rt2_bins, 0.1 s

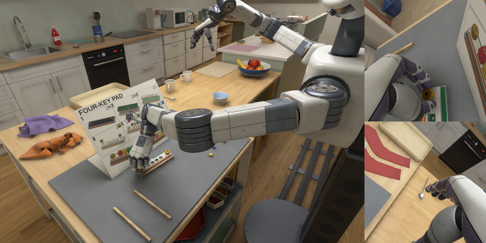R 617 -109 401, 0 0 -100, 100 0 0, 96, tips 15 -12 123, 21 106 124, 4 106 125, -13 107 122, -28 104 102. L 590 427 46, 0 0 -100, 17 -98 0, 17, tips 15 -31 125, 23 -62 125, 7 -63 125, -10 -40 65, -21 -39 59. Base. Camera 99 828 633, 49 -70 -53, -83 -56 -3

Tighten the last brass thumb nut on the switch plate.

0 128 128 128 128 128 128 0 128 128 128 128 128 128 128 128 128 128 128 128 128 128 128 128 128 128 129 128 94 255 129 119 125 127 132 127 127 132 127 128 127 126 128 128 127 128 128 128
